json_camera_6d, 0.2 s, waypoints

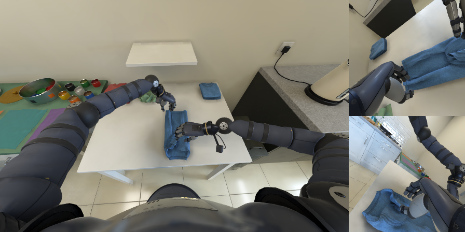R 40 122 609, -41 52 75, -91 -32 -27, 29, tips 15 25 125, 21 69 125, 4 69 125, -12 69 122, -27 71 110. L -45 -41 739, -19 62 76, -95 9 -31, 29, tips 15 -25 124, 21 -69 125, 4 -69 125, -12 -69 122, -28 -71 109. Base. Camera 651, 0 -60 -80
{"right": {"position": [0.040, 0.122, 0.609], "rotation": [-0.099, 0.789, -0.606, -0.909, -0.320, -0.268], "gripper": 0.029, "thumb": [0.015, 0.025, 0.125], "index": [0.021, 0.069, 0.125], "middle": [0.004, 0.069, 0.125], "ring": [-0.012, 0.069, 0.122], "little": [-0.027, 0.071, 0.110]}, "left": {"position": [-0.045, -0.041, 0.739], "rotation": [0.263, 0.778, -0.571, -0.946, 0.093, -0.310], "gripper": 0.029, "thumb": [0.015, -0.025, 0.124], "index": [0.021, -0.069, 0.125], "middle": [0.004, -0.069, 0.125], "ring": [-0.012, -0.069, 0.122], "little": [-0.028, -0.071, 0.109]}, "base": [0.000, 0.000, 0.000]}

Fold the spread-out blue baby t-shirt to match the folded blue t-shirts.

{"right": {"position": [0.059, 0.126, 0.599], "rotation": [-0.169, 0.780, -0.603, -0.917, -0.349, -0.195], "gripper": 0.029, "thumb": [0.015, 0.025, 0.125], "index": [0.021, 0.069, 0.125], "middle": [0.004, 0.069, 0.125], "ring": [-0.012, 0.069, 0.122], "little": [-0.027, 0.071, 0.110]}, "left": {"position": [-0.056, -0.021, 0.714], "rotation": [0.314, 0.765, -0.562, -0.941, 0.172, -0.291], "gripper": 0.029, "thumb": [0.015, -0.025, 0.124], "index": [0.021, -0.069, 0.125], "middle": [0.004, -0.069, 0.125], "ring": [-0.012, -0.069, 0.122], "little": [-0.028, -0.071, 0.109]}, "base": [0.000, 0.000, -0.001]}
